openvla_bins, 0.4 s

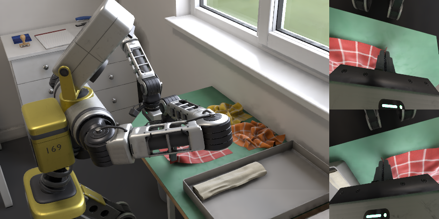R 29 166 1372, 5 86 50, -43 -44 79, 2. L -39 97 1500, 5 86 50, -43 -44 79, 3. Base. Camera 875, -5 -86 -50

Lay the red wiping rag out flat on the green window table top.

118 137 130 128 128 128 0 120 139 126 128 128 128 13 128 128 128
